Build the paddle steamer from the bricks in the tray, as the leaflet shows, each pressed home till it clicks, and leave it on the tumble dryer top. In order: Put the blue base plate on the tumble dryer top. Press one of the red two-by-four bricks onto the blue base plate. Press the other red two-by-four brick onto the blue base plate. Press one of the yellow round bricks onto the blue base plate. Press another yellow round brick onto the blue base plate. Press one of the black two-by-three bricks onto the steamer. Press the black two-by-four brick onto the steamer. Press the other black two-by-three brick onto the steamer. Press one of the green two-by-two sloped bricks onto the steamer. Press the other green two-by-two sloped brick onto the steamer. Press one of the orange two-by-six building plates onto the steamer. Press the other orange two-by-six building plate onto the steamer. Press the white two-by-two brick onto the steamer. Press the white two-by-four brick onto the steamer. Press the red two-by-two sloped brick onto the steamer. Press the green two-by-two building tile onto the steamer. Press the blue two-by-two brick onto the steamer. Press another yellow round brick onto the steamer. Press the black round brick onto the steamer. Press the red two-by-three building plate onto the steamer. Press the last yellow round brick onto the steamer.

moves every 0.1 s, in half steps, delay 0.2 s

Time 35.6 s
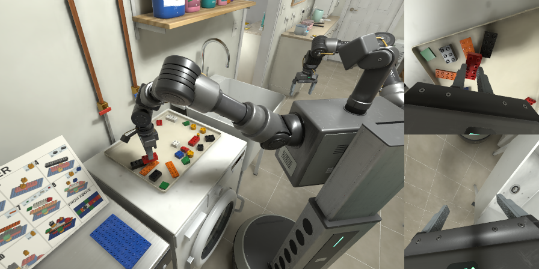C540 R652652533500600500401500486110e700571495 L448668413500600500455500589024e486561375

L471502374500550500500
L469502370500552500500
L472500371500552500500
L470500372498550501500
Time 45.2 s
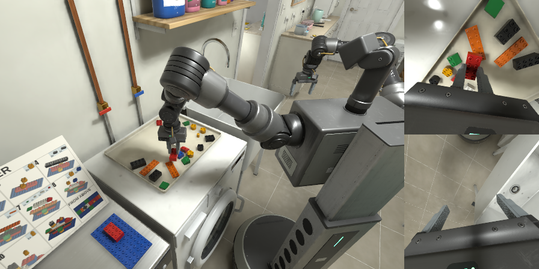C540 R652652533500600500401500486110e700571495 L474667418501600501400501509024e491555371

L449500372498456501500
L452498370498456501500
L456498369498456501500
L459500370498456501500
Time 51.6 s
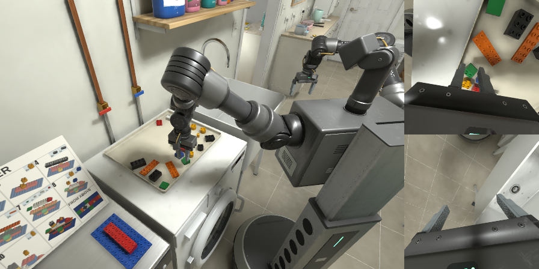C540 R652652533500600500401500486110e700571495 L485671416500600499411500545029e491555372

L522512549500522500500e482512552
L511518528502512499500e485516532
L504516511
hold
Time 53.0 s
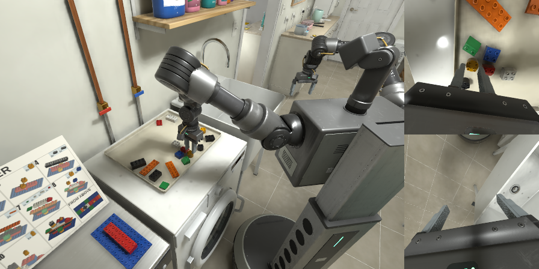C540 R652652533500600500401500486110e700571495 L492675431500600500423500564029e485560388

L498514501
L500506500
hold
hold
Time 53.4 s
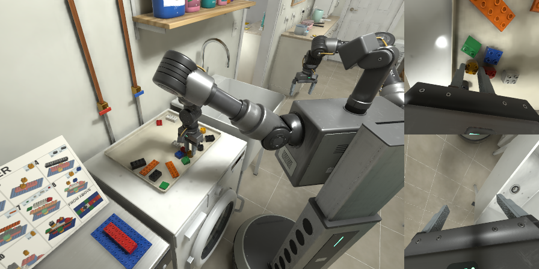C540 R652652533500600500401500486110e700571495 L491679431500600500422500563029e483563390

L500500500500500500470
hold
hold
hold
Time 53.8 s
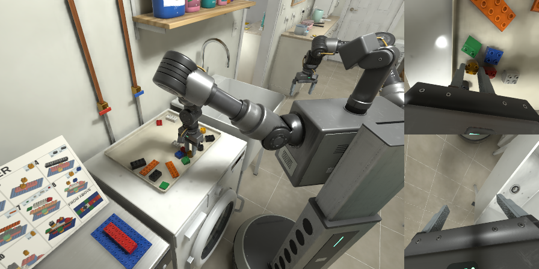C540 R652652533500600500401500486110e700571495 L491679431500600500422499563029e482563390

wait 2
L500466500
L497436493
L480438456
L460462417499498498500
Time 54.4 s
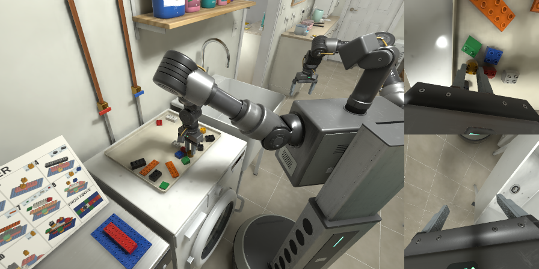C540 R652652533500600500401500486110e700571495 L491677431500600500422499563024e484561389

L444484393499496498500
L437496385
L437500385498496501500e537492425
L441500386e537494436
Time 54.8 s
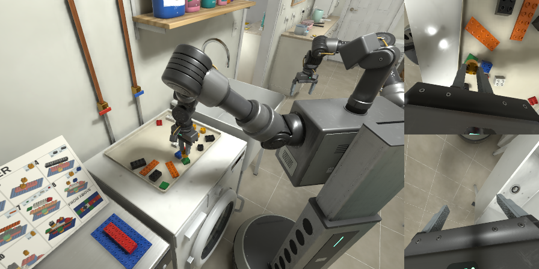C540 R652652533500600500401500486110e700571495 L484667417500600501421500562024e492554371

L442498381499496503500e534498441
L440500382
L438500383498498501500
L439500385498498501500
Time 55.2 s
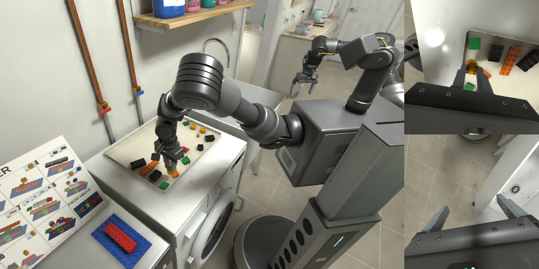C540 R652652533500600500401500486110e700571495 L471667392500600500420500560024e499554356

L439500385498496501500
L439500386
L440500388500496500500
L445500395
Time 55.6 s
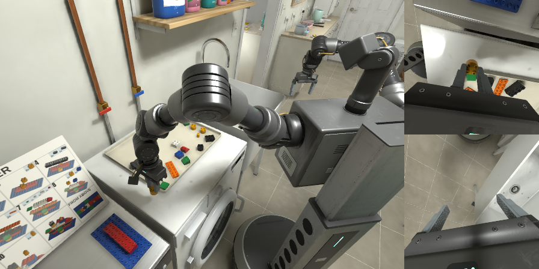C540 R652652533500600500401500486110e700571495 L458667368500600500419500558024e503556348

L453500411498498501500
L460502428
L472510451498498501500
L484516472
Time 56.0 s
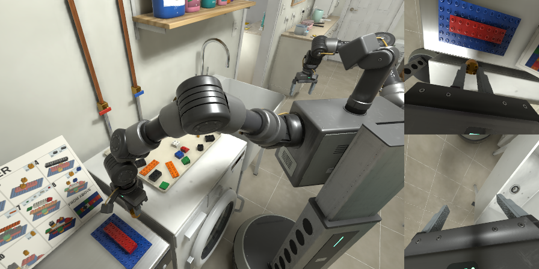C540 R652652533500600500401500486110e700571495 L446668346501600501418500557024e501561344

L494514490
L499506496
hold
hold
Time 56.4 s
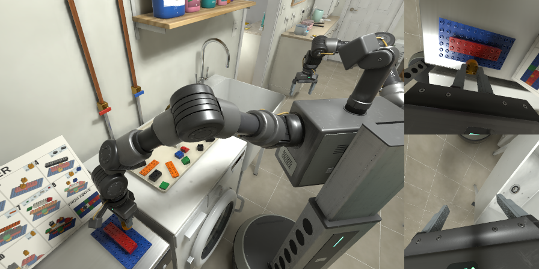C540 R652652533500600500401500486110e700571495 L442670339501600500417500556024e498565344

L500500500
hold
hold
hold
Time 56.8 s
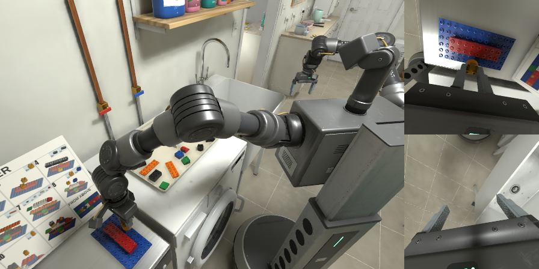C540 R652652533500600500401500486110e700571495 L442670339500600500417500556024e498565344

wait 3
L500502500
L499506498501500502500
L499514498
L500520500
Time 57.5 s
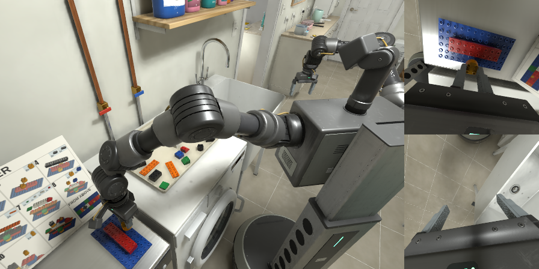C540 R652652533500600500401500486110e700571495 L442670339500600500417500556024e498565344

L499522498
L499518498
L499514498
L502510499
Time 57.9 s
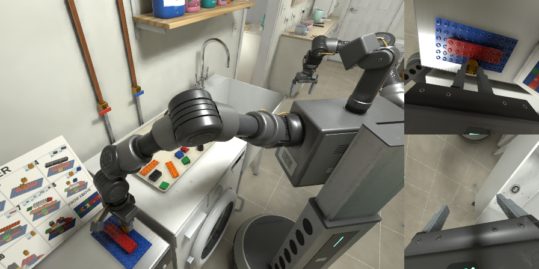C540 R652652533500600500401500486110e700571495 L442674338500600500417500556024e497567343

L502510499
L500510500
L500512500
L500516500
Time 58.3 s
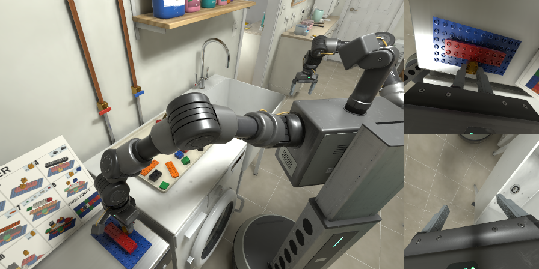C540 R652652533500600500401500486110e700571495 L442677338500600500417500556024e496569342

L500520500
L500522500
L500520500
hold
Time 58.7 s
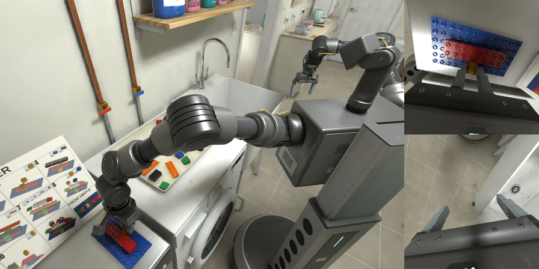C540 R652652533500600500401500486110e700571495 L442678338499600500417499556024e495570342

hold
L500510500
L503502501499500498510
L503500501499500498508
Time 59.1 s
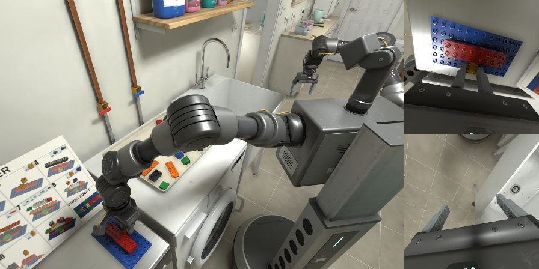C540 R652652533499600500401499486110e700571495 L442678338499600500417499556024e495571342

hold
L502500499
L500492500
L501464502
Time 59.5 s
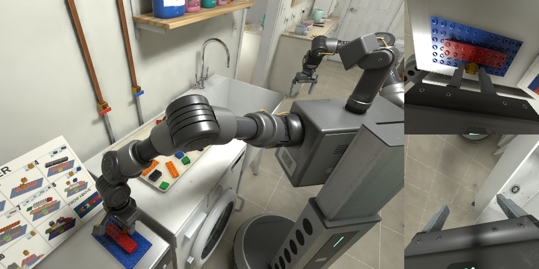C540 R652652533500600500401500486110e700571495 L442678338499600500417500556032e496570342

L504438511
L525448550500502500500
L544474594
L555496620500504500500
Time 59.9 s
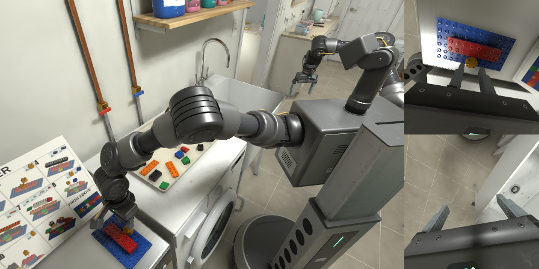C540 R652652533500600500401500486110e700571495 L443670340499600500417500556032e498565343

L554502623
L556506624501504497500
L556504624
L556504624502502499500
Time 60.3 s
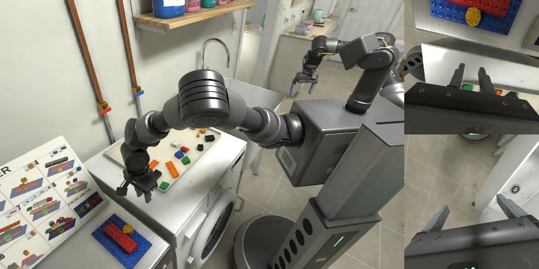C540 R652652533500600500401500486110e700571495 L454669364499600499419500558032e501558347

L557504626500504500500
L556504624
L556504622502504499500
L556504622
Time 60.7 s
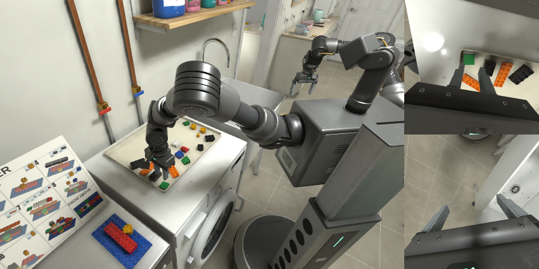C540 R652652533500600500401500486110e700571495 L465669387499600499420500560032e497557354

L556504624502504499500e460512578
L556504624e460514589
L557504626e463518597
L557504626502504499500e468520603
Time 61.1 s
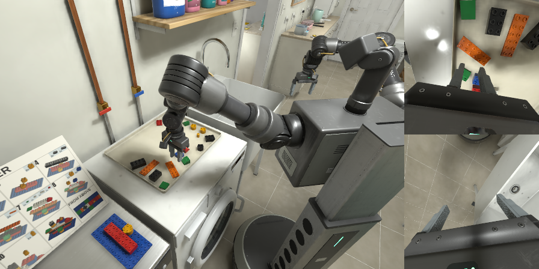C540 R652652533500600500401500486110e700571495 L478670416499600499422500562032e490558369

L556502622e481514613
L554502625502504499500e496504624
L554502625
L555502620502504499500
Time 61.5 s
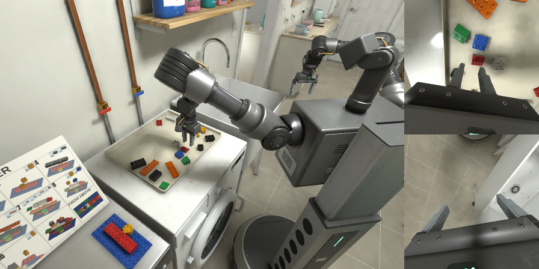C540 R652652533500600500401500486110e700571495 L490671442499600499423500563032e484562391

L553502615502504499500
L544502599
L535502583502502499500e521512574
L525510557e506520547
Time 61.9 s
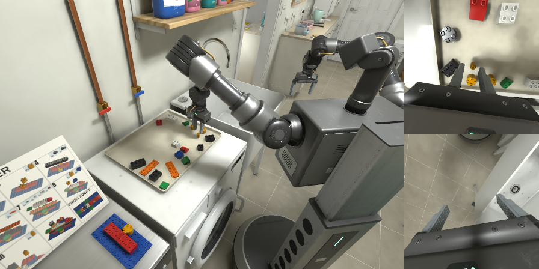C540 R652652533500600500401500486110e700571495 L501672466500600499424500565032e489561418

L513518533502502499500e502520532
L504514516e497514514
Le492512501
L500500500
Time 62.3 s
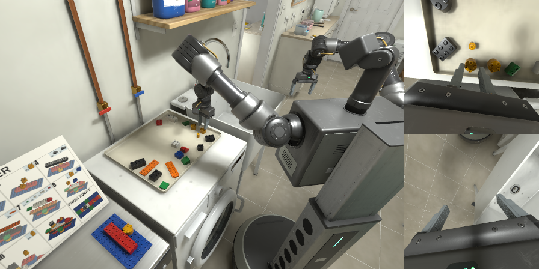C540 R652652533500600500401500486110e700571495 L506674476500600499425500566032e492564431

hold
hold
hold
L502488499500518500500
L503478497500538500500
